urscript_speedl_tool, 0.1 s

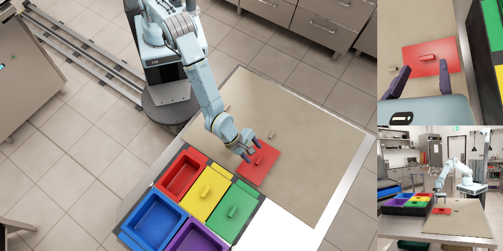R 165 997 355, 57 70 -43, -60 0 -80, 62. Camera 1081, -5 89 45, 100 6 0

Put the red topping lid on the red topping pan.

speedl(in_tool([-0.007, -0.037, 0.095, 0.00, 0.00, 0.00]), a=5)
rq_move(35)
